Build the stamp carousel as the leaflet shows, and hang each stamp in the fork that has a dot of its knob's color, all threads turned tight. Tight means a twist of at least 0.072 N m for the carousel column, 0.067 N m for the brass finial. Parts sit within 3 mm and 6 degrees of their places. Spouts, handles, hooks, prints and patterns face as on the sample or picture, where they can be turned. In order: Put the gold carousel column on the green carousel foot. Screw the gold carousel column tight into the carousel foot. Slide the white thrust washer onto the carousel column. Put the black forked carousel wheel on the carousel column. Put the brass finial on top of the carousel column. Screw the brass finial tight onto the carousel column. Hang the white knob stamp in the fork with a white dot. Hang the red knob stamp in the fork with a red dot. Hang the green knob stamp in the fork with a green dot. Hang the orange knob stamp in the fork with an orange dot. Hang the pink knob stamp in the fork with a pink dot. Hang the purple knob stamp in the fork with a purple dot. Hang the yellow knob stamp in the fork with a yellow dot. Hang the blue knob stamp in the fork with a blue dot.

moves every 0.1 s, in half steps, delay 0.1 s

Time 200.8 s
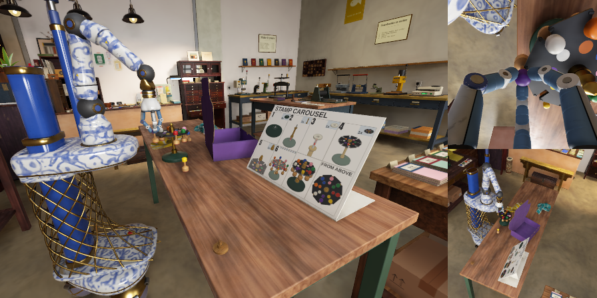C518 R416550490499600499600501497016t500485646i514509646m485508646e353439499

R518504508
R510508505t500506497i492496496m508496496
Rt500502499i497498499m503499499
Rt500499500i501500500m499500500
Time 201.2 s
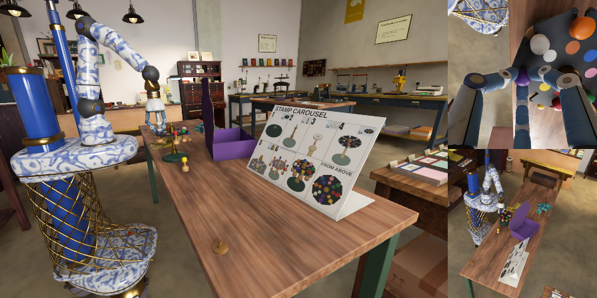C518 R420551492499600500600501497016t500485646i514509646m485508646e356440504

Rt500499500i501501500m499500500
Rt500498500i501501500m499501500
Rt500498500i502501500m498501500
Rt500496500i503502500m497502500
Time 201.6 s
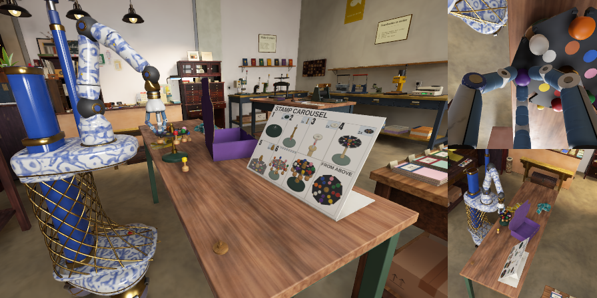C518 R420551492499600500600500497021t500483647i515510647m483509646e356439504

Rt500496500
Ri502501500m499501500
Rt500498500i502500500
hold
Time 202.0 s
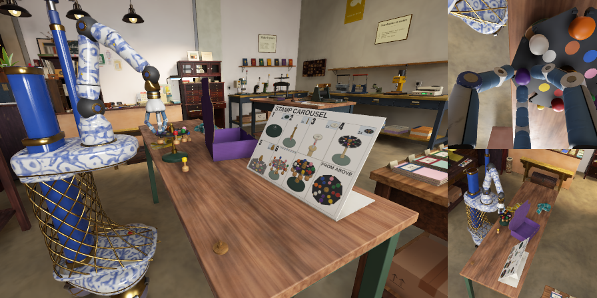C518 R420551492499600500600500497028t500478647i519511647m481511646e356439504

Ri501500500
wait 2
R500486500
R501472497t500498500i501501500m498501500
R506462487499498498500
R516464475500496500500i501501500
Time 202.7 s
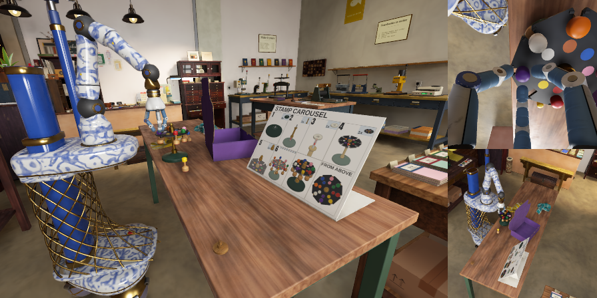C518 R420547492500600500600500497030t500477647i520511647m480511646e353439499

R531480452500492500500
R546498431500488500500
R558510416498484501500
R564518411498482501500
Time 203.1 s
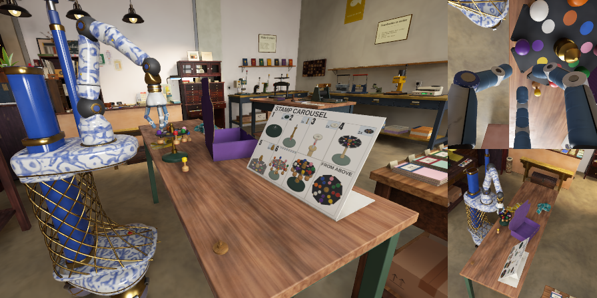C518 R427544481500600500600500504032t500476647i520512647m479512646e365442509

R569530422499478498500
R571540439499472498500
R573554450499468498500
R573564455499466498500
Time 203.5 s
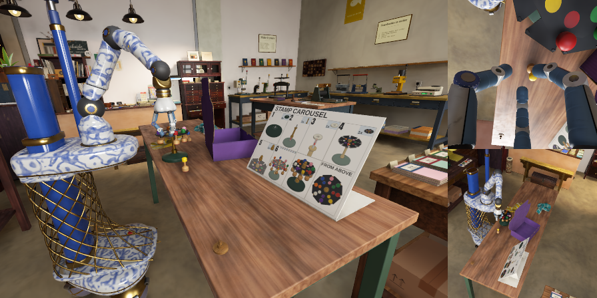C518 R441551466499600500598501521032t500476647i520512647m479512646e387452509

R562564461499470498500
R547556471499478498500
R527544486499488498500e537530490
R511534496499494498500e521518498
